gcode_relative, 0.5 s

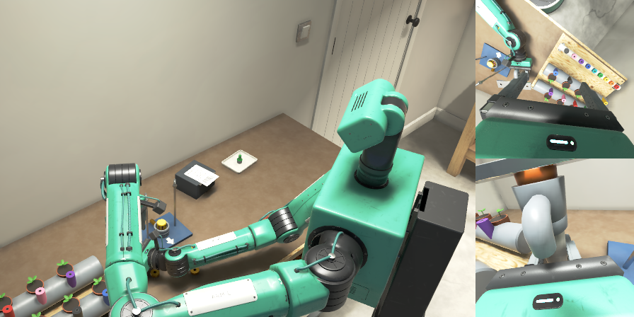R 745 84 63, 98 9 -20, 9 -100 1, 38. L 585 242 350, 0 0 -100, 0 100 0, 110. Base. Camera 14 989 1346, 28 -74 -61, -91 -41 7

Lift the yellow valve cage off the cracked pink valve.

T1 G91 G1 X-2.8 Y-0.1 Z-0.6 A0.0 B0.0 C0.0 S59.5
